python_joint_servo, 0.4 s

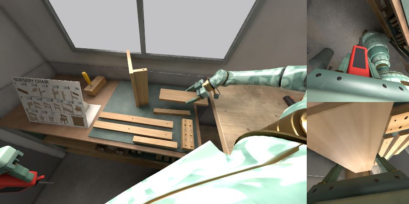R joints 95 86 -122 95 -57 43 91, 423 -432 143, 38 52 -77, -80 59 0, 95. L joints 57 69 -52 124 -140 139 0, 318 323 237, -29 0 -96, -1 -100 0, 42. Torso joints 364. Base. Head -27 50. Camera 126 -35 626, 57 -29 -77, -45 -89 0
right.servo_j([1.666, 1.509, -2.131, 1.663, -0.991, 0.749, 1.594])
right.gripper.move(0.095)
left.servo_j([0.990, 1.201, -0.915, 2.167, -2.445, 2.419, -0.001])
left.gripper.move(0.042)
torso.move(0.364)
base.move(0.000, 0.000, 0.000)
head.move(-0.468, 0.879)

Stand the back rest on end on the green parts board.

right.servo_j([1.669, 1.513, -2.130, 1.671, -0.997, 0.748, 1.601])
right.gripper.move(0.085)
left.servo_j([0.987, 1.206, -0.912, 2.165, -2.441, 2.415, -0.005])
left.gripper.move(0.032)
base.move(-0.003, 0.026, -0.021)
